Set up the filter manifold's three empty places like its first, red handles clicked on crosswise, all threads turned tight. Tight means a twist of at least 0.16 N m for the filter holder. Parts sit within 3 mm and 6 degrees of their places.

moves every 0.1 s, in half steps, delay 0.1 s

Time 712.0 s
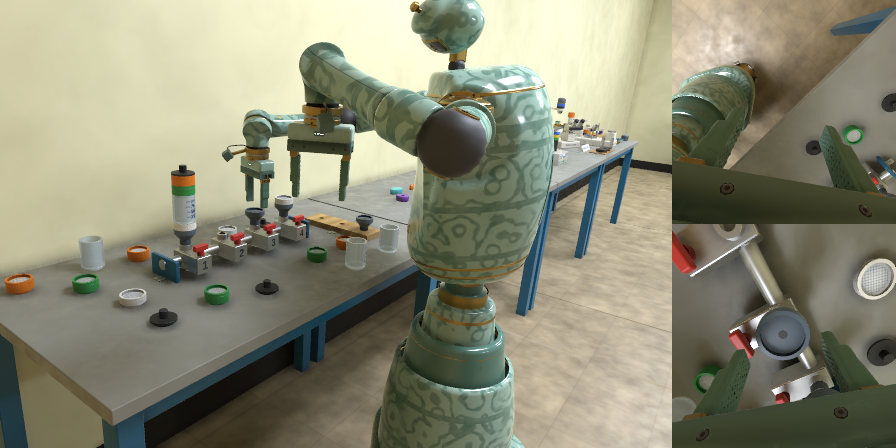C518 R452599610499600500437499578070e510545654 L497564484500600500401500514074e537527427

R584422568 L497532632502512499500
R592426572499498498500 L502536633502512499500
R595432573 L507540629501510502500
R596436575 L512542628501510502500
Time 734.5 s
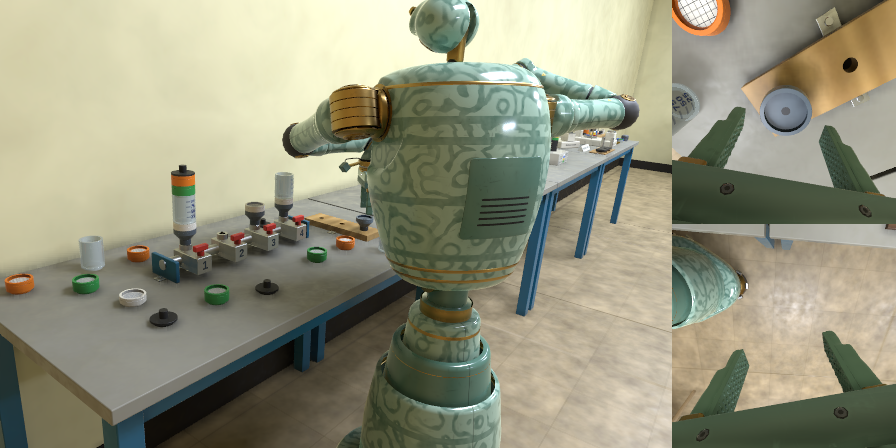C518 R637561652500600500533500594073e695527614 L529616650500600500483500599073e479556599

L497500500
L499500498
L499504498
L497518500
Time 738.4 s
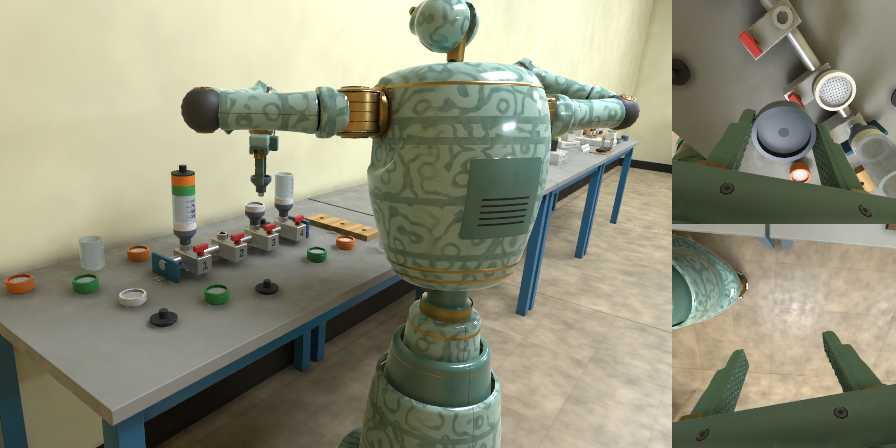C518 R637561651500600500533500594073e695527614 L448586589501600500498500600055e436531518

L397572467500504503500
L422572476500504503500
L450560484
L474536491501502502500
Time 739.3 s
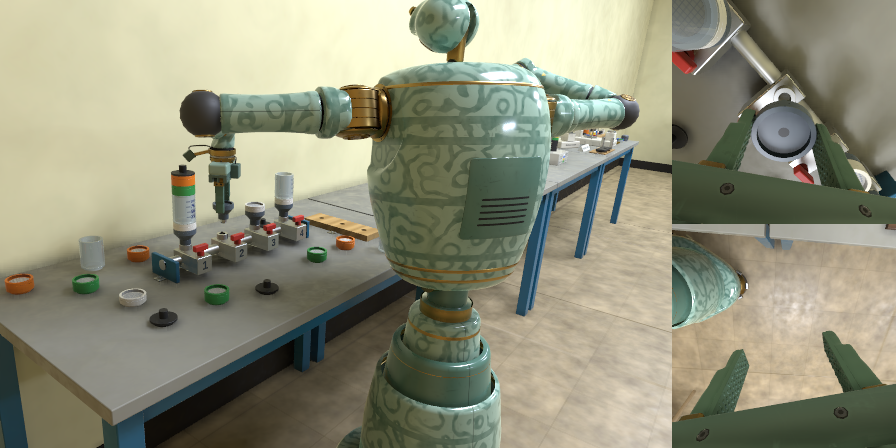C518 R637561651500600500533500594073e695527614 L431602584500600500501500600055e437532513

L497510500
L497510500
L496510501
L497510500
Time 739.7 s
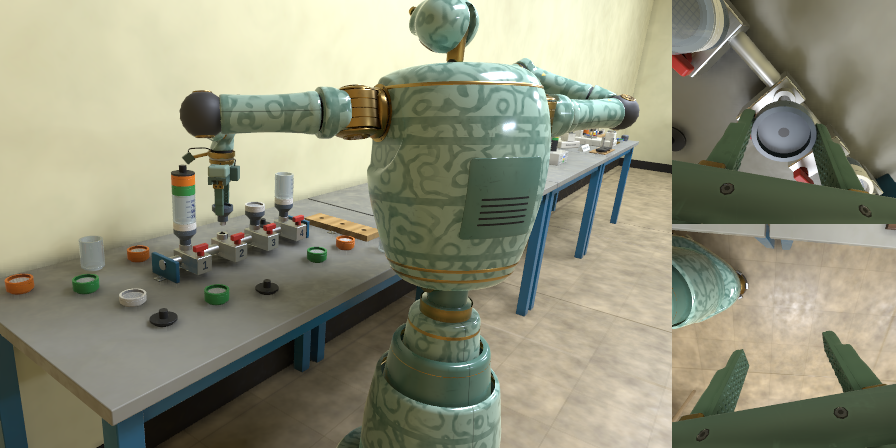C518 R637561651500600500533500594073e695527614 L430604584500600500501500600055e437533514

L500510500
L502510499
L500510500
L500510500
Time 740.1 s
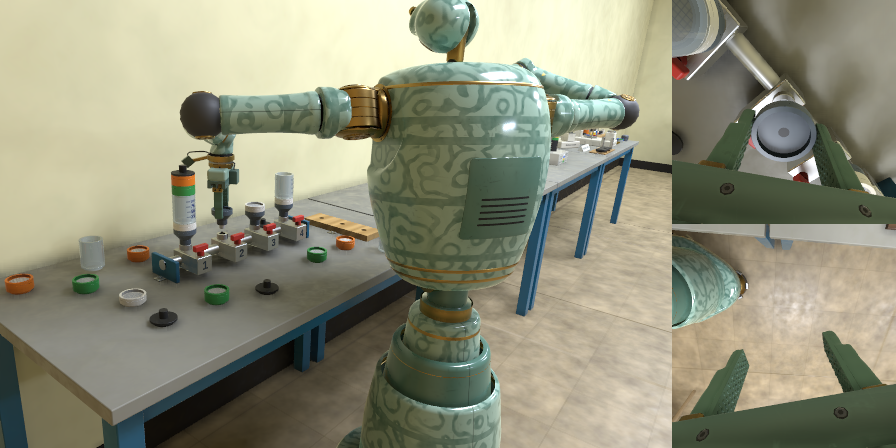C518 R637561651500600500533500594073e695527614 L430607584500600500501500600055e437533514

L500510500
L499512498
L499512498
L502510499
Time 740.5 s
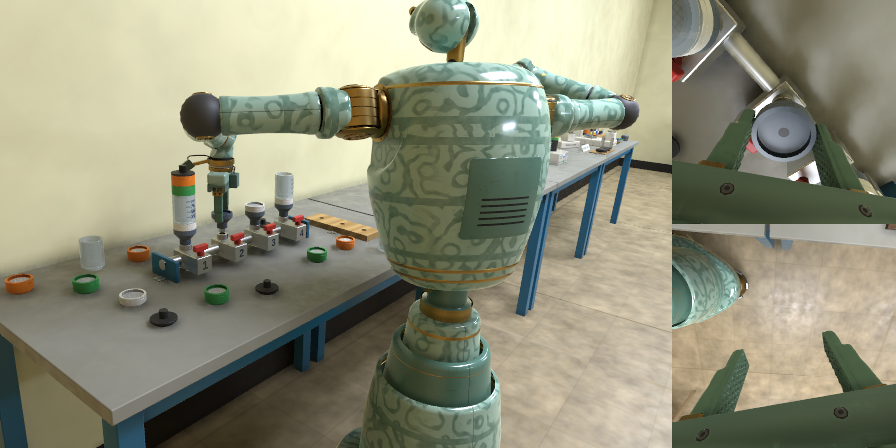C518 R637561651500600500533500594073e695527614 L430609584500600500501500600055e437534515

L502510499
L500510500
L500510500
L500510500
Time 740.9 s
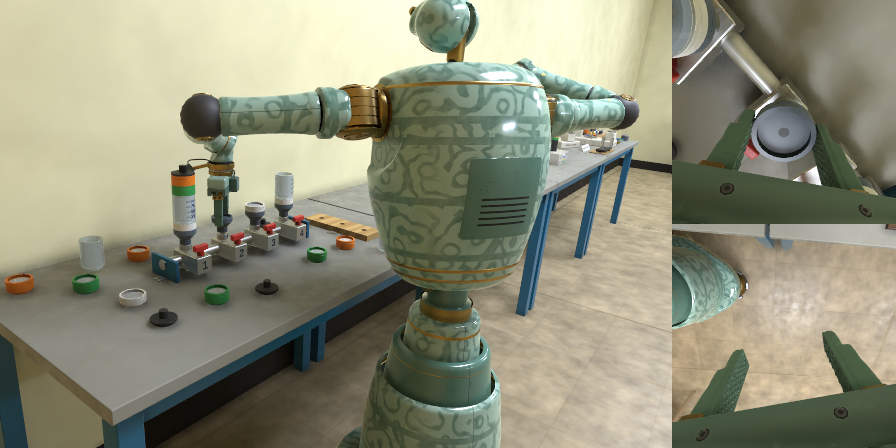C518 R637561651500600500533500594073e695527614 L430611584500600500501500600055e437534515

L500498500
hold
hold
hold
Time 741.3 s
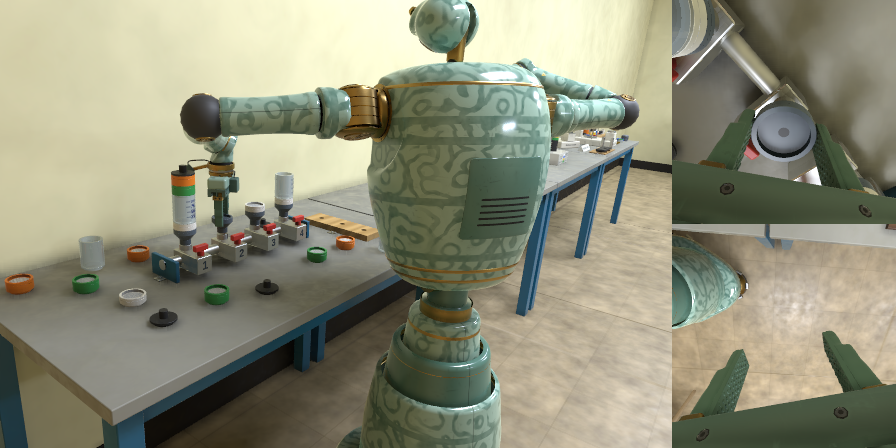C518 R637561651500600500533500594073e695527614 L430611584500600500501500600055e437534515

hold
hold
L500500500500544500500
L500500500500588500500
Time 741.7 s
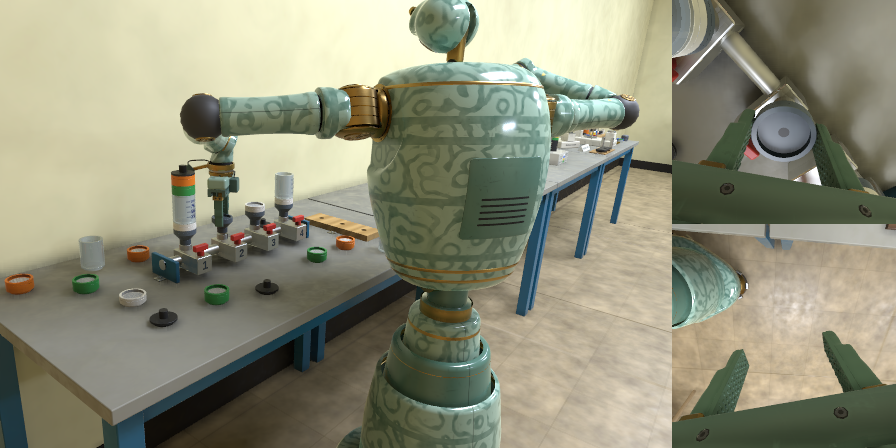C518 R637561651500600500533500594073e695527614 L430611584500600500521500598055e437534515

L500500500500606500500
L500500500500606500500
L500500500500608500500
L500500500500610500500
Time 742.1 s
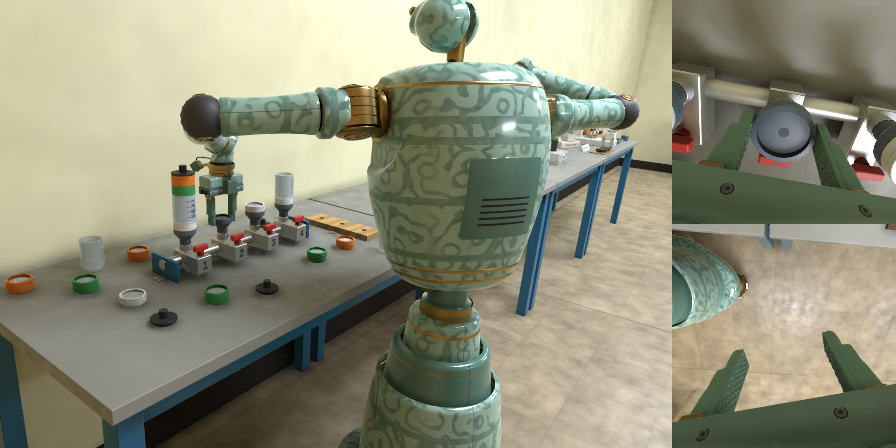C518 R637561651500600500533500594073e695527614 L430611584500600500583500555055e437534516

L500500500502610499500
L500500500502608499500
L500500500500608500500
L500500500500608500500
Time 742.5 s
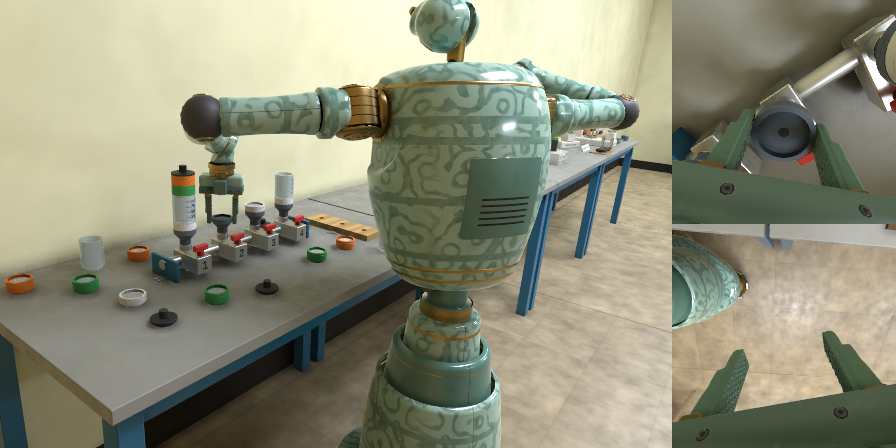C518 R637561651500600500533500594073e695527614 L430611584499600500598501480055e437534516

L500500500500608497500
L502500499499608498500
L502500499499608498500
L502500499499608498500
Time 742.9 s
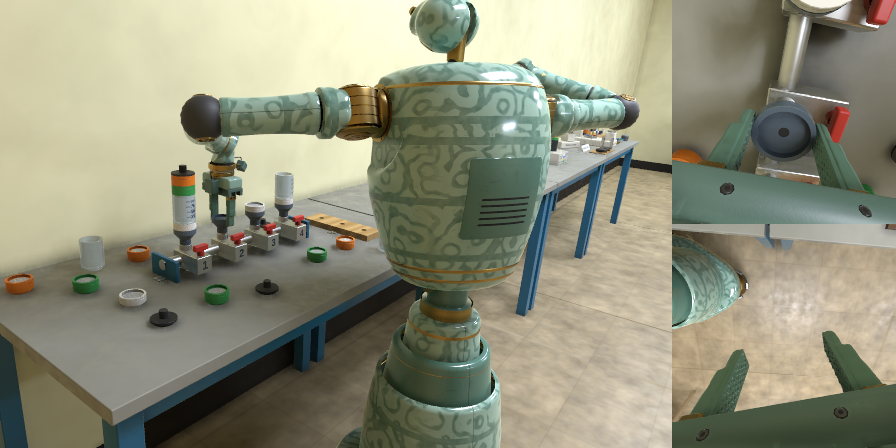C518 R637561651500600500533500594073e695527614 L430611584499600500563501423055e437534515

L502500499499610498500
L502500499499608498500
L502500499499608498500
L499500498499608498500
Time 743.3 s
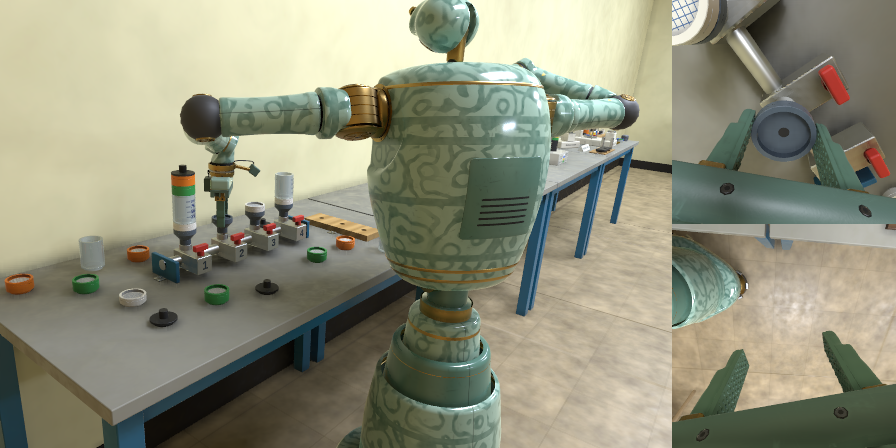C518 R637561651500600500533500594073e695527614 L430611584499600501490501400055e437534515

L499500498499608498500
L499500498498602501500
L500500500498566501500
hold
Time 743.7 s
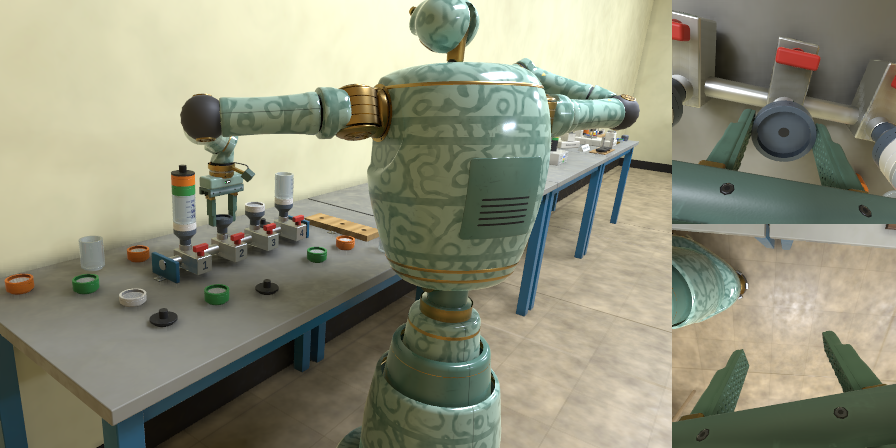C518 R637561651500600500533500594073e695527614 L430612584500600500430500429055e437534515

hold
hold
L500500500500500500513
hold
L500500500498500501500
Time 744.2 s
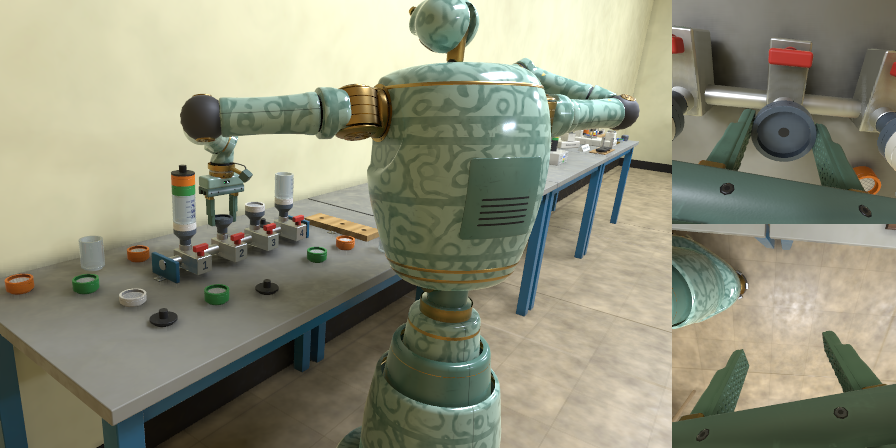C518 R637561651500600500533500594073e695527614 L430612584500600501430501429068e437534515

hold
L499498498500476500500
L499498498500432500500
L499498498500398500500
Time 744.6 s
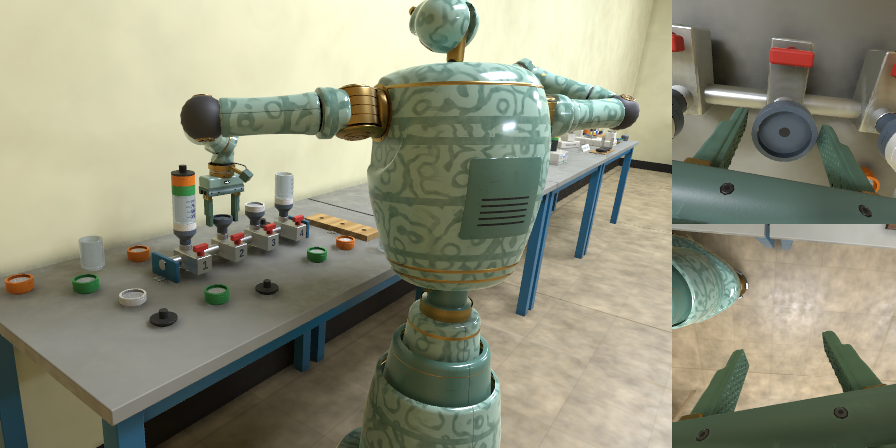C518 R637561651500600500533500594073e695527614 L430611584500600500447500415068e437535515

L500500500500388500500
L500500500500386500500
L500498500498386501500
L502498499498386501500
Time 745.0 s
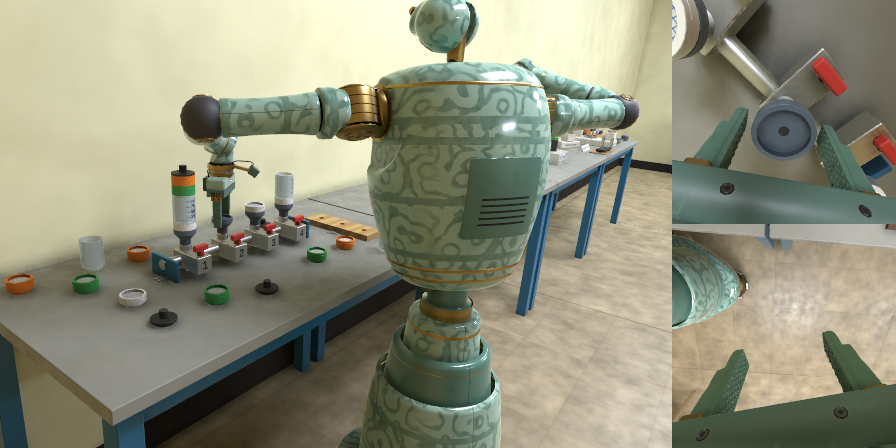C518 R637561651500600500533500594073e695527614 L430612584500600500515500401068e437535515

L502500499500386500500
L502500499501386502500
L500500500501386502500
L500498500500388500500
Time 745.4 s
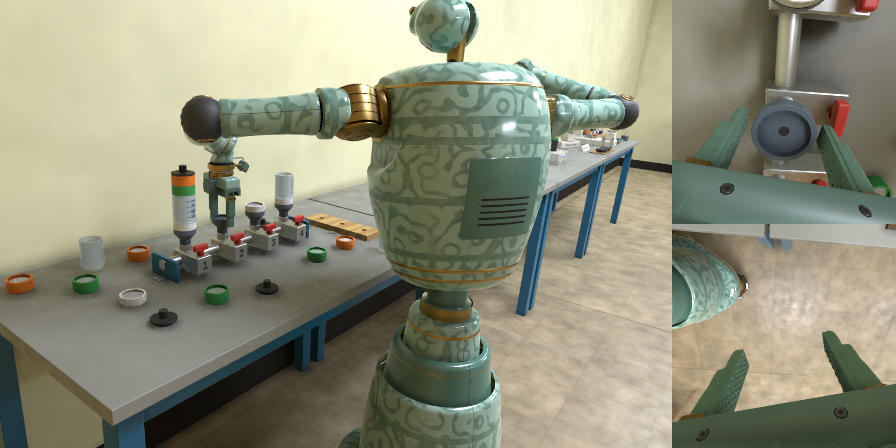C518 R637561651500600500533500594073e695527614 L430611584500600500583500444068e437535515

L500498500500388500500
L500500500500386500500
L500500500500386500500
L502500499500386500500
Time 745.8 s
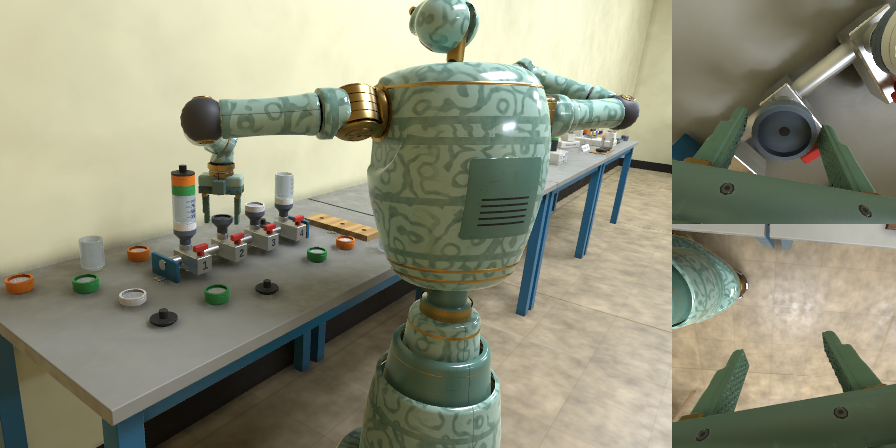C518 R637561651500600500533500594073e695527614 L430611584500600500595500532068e437536515

L502500499498386501500
L500498500498386501500
L500500500500386500500
L500498500501410502500
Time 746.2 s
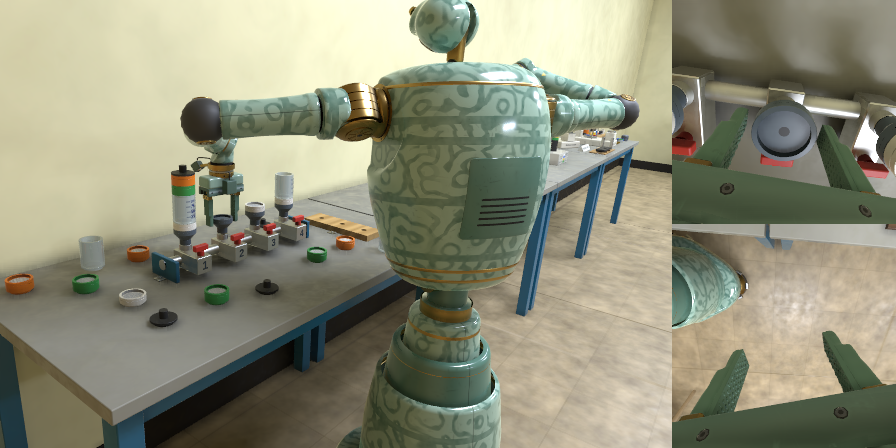C518 R637561651500600500533500594073e695527614 L430611584500600500541500591068e437536515

L500500497500454500500
hold
hold
L500498500
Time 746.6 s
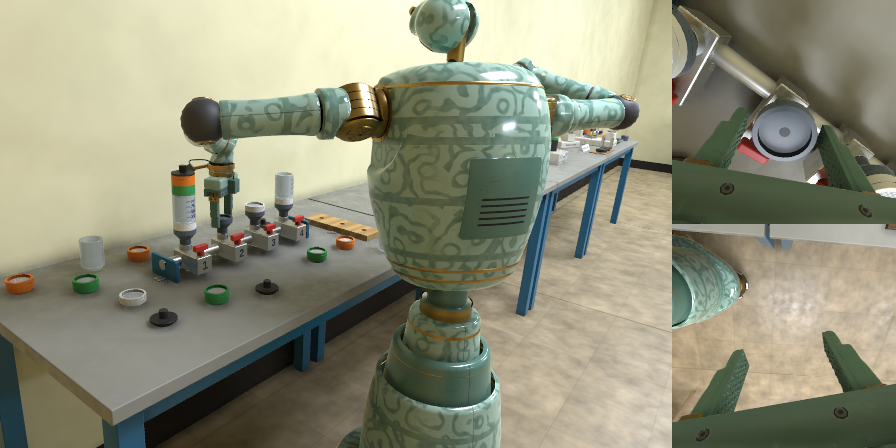C518 R637561651500600500533500594073e695527614 L430612584500600500522500598068e437536515

L500498500500500500482
hold
hold
hold
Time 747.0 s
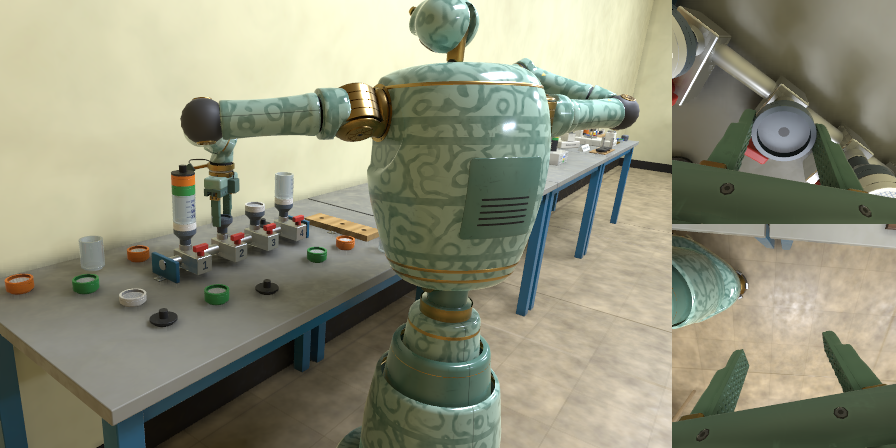C518 R637561651500600500533500594073e695527614 L430611584500600500522500598055e437536515

L500500500500526500500
L500500500500570500495
L500500500500602500500
L500500500500612500500
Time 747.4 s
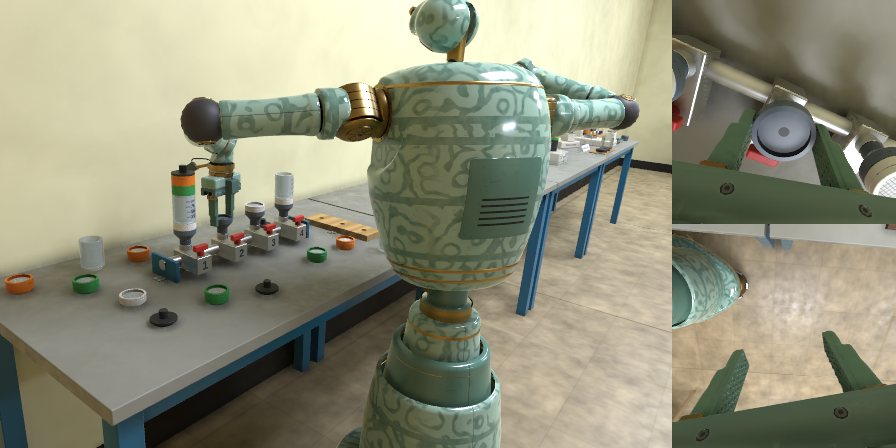C518 R637561651500600500533500594073e695527614 L430611584500600500568500574055e437536515

L500500500500614500500
L500500500502614499500
L499500498502614499500
L499500498502614499500
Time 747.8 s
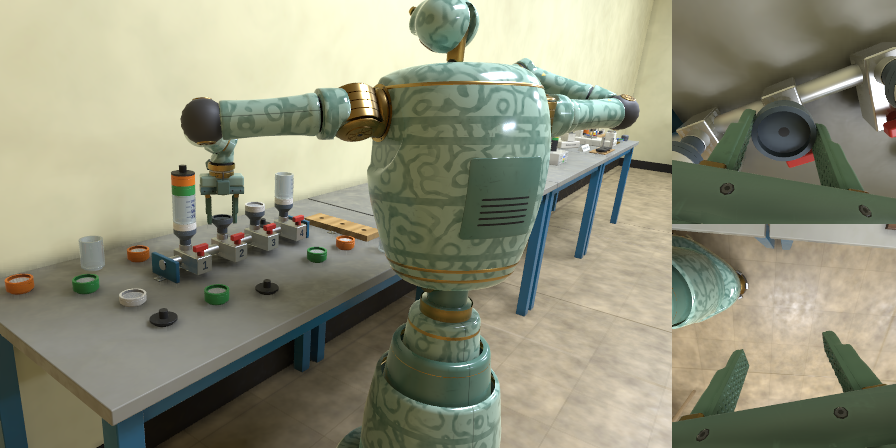C518 R637561651500600500533500594073e695527614 L430611584500600500599500511055e437536515

L499500498502614499500
L500500500502614499500
L500500500499614498500
L499500498499614498500
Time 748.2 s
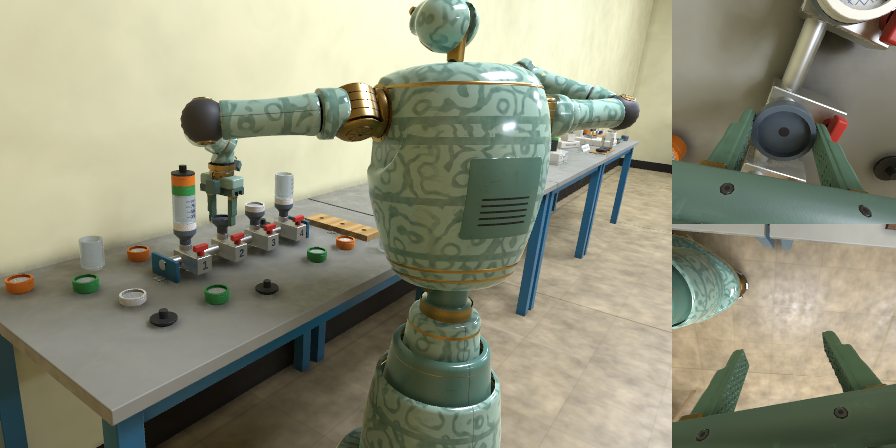C518 R637561651500600500533500594073e695527614 L430612584499600500568500427055e437536515

L499500498500614497500
L499500498499612498500
L499500498499612498500
L499500498500614500500
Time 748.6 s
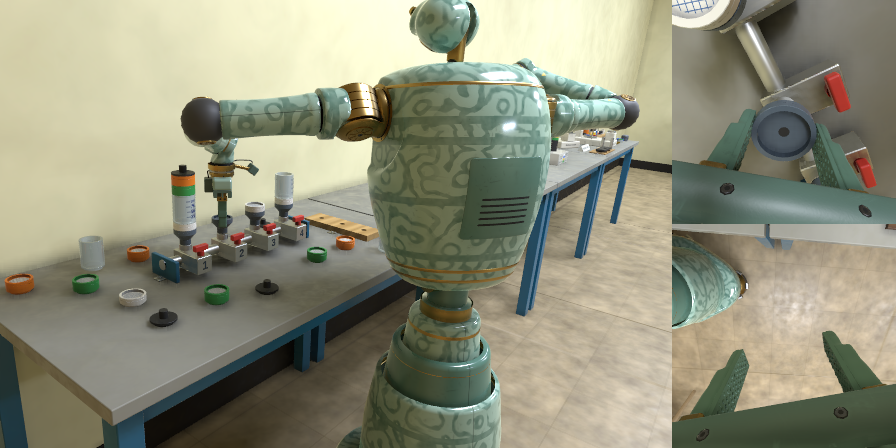C518 R637561651500600500533500594073e695527614 L430612584500600500504500400055e437536515

L499500498500614500500
L500500500500614500500
L500500500500590500500
L500500500500546500500
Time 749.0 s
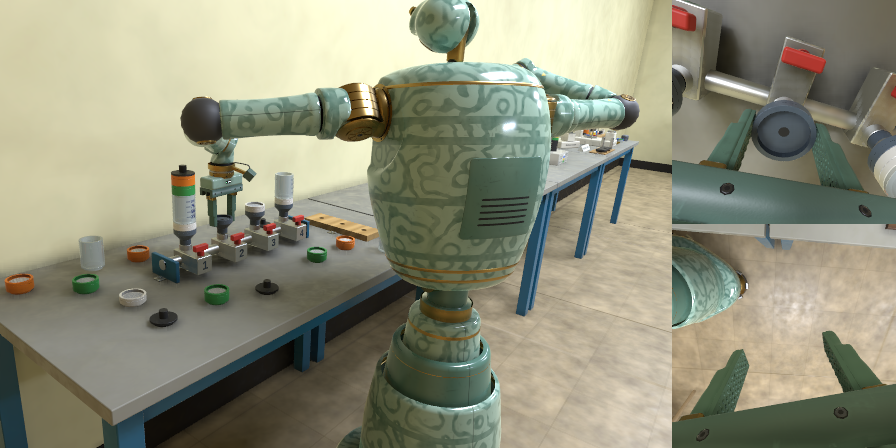C518 R637561651500600500533500594073e695527614 L430612584500600500431500428055e437536515

hold
hold
L500500500500500500513
hold
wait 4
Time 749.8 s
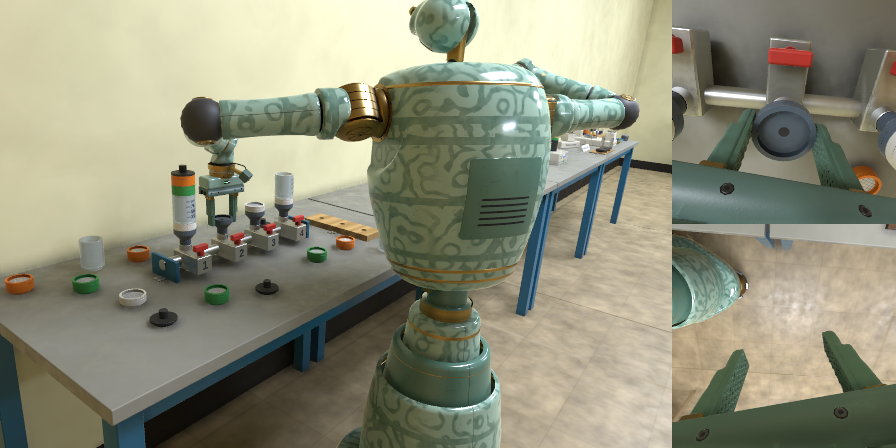C518 R637561651500600500533500594073e695527614 L430612584500600500430500429068e437536515

hold
hold
L499498498500492500500
L499498498500454500500
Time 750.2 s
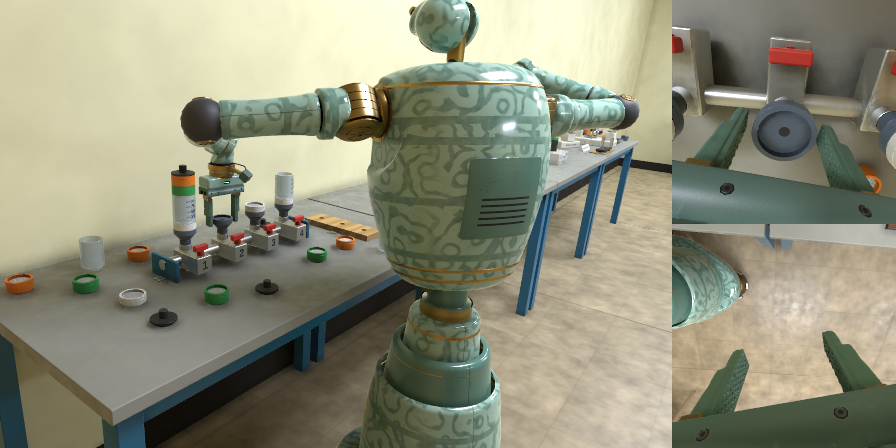C518 R637561651500600500533500594073e695527614 L430612584500600500431500428068e437536515

L500498500500414500500
L502498499500392500500
L500498500500386500500
L500500500500386500500
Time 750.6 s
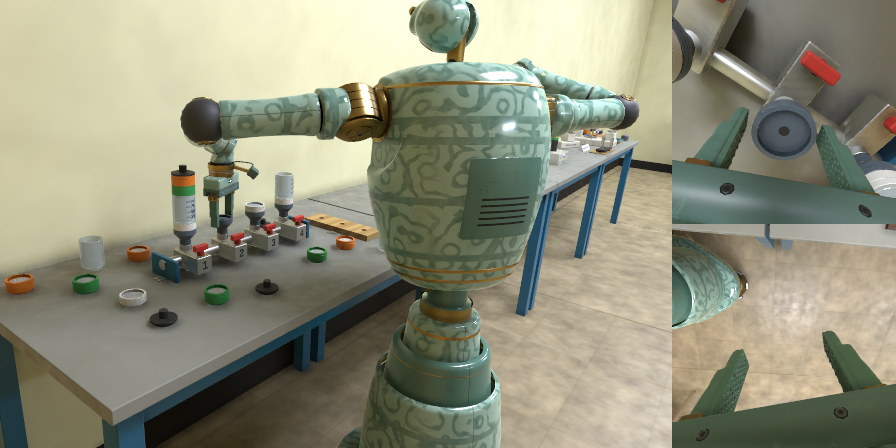C518 R637561651500600500533500594073e695527614 L430611584500600500494500400068e437536515

L500500500500386500500
L500498500500386500500
L502500499500386500500
L500500500500386500500e498494504
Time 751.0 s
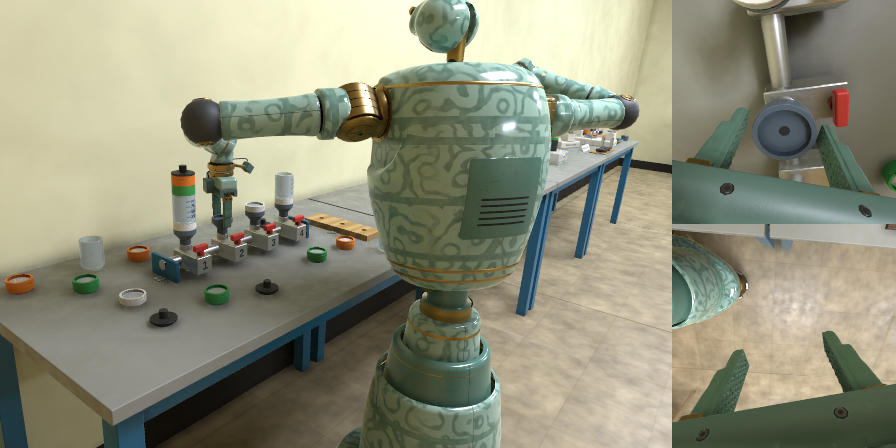C518 R637561651500600500533500594073e695527614 L430612584500600500576500435068e437536515

L500500500500386500500
L500498500500386500500
L500500497498386501500
L500498500498386501500
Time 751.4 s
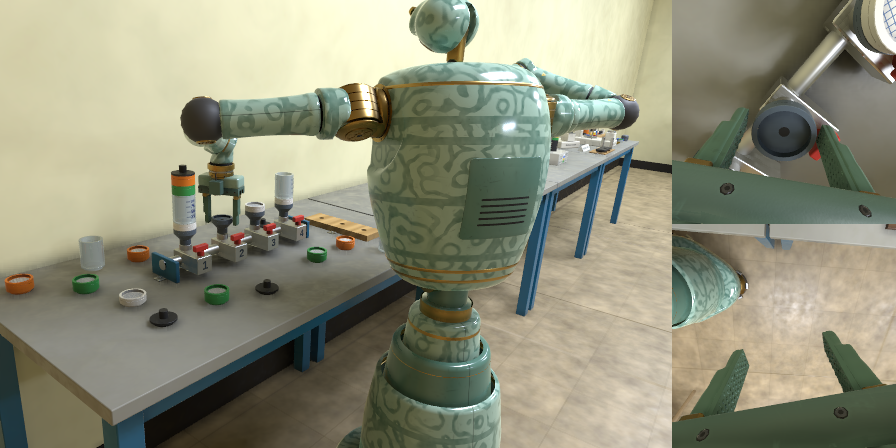C518 R637561651500600500533500594073e695527614 L430612584500600500600500502068e437536515

L502500499500386500500
L502500499500386500500
L499498498500386500500
L500498500498386501500
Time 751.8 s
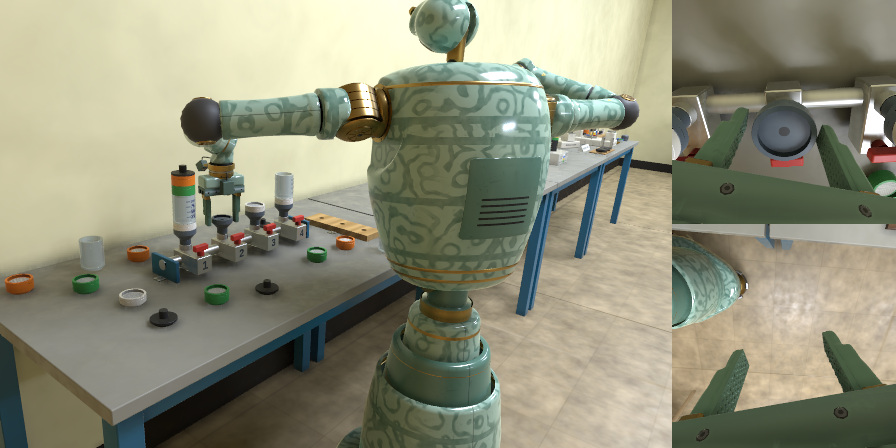C518 R637561651500600500533500594073e695527614 L430612584500600500567500574068e437536515

L500498500498394501500
L502500499500432500500
L500500500
hold
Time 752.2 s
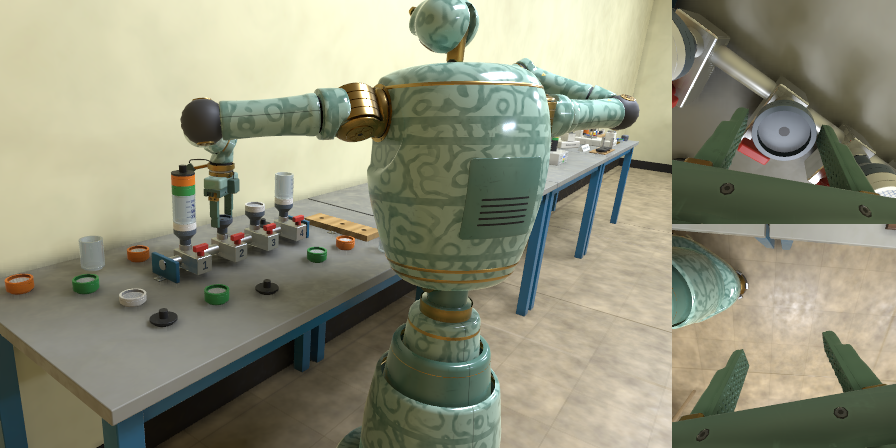C518 R637561651500600500533500594073e695527614 L430612584500600500522500598068e437536515

hold
L500498500500500500483
hold
hold
hold
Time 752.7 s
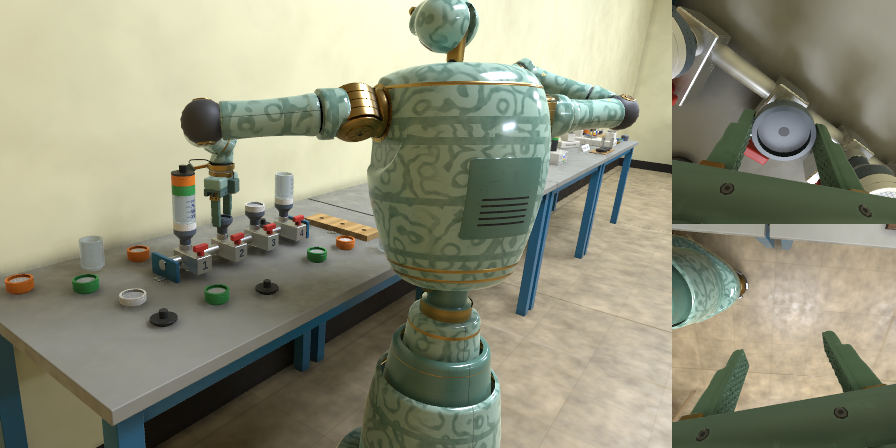C518 R637561651500600500533500594073e695527614 L430611584500600500522500598055e437536515

L500500500500524500500
L500500500500568500494
L502500499500602500500
L502500499500614500500
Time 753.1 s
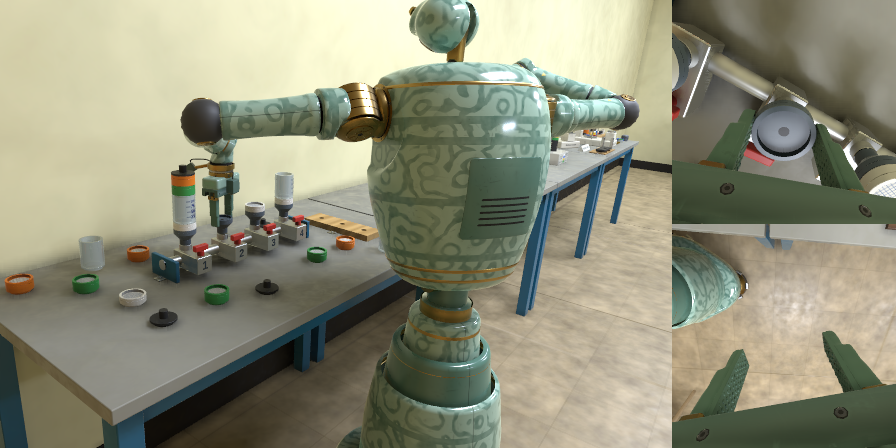C518 R637561651500600500533500594073e695527614 L430611584500600500560500580055e437536515

L500500500500614500500
L500500500502614499500
L500500500502614499500
L500500500502614499500
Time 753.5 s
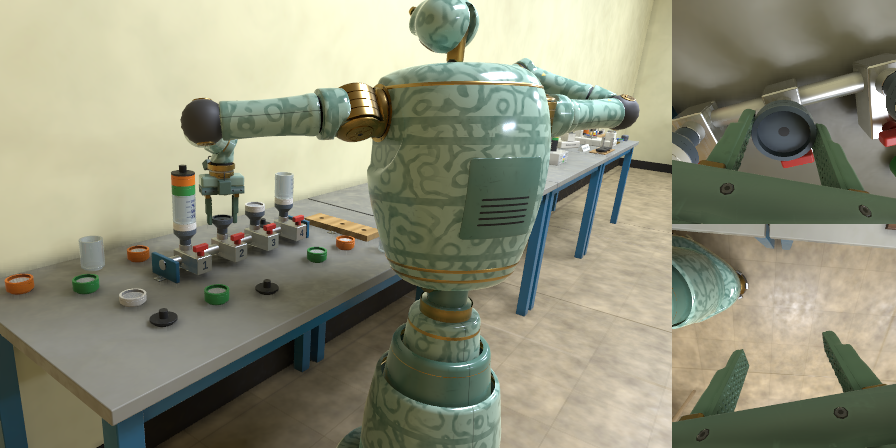C518 R637561651500600500533500594073e695527614 L430612584500600500599500511055e437536515

L500500500502614499500
L500500500502614499500
L500500500502614499500
L499500498499614498500
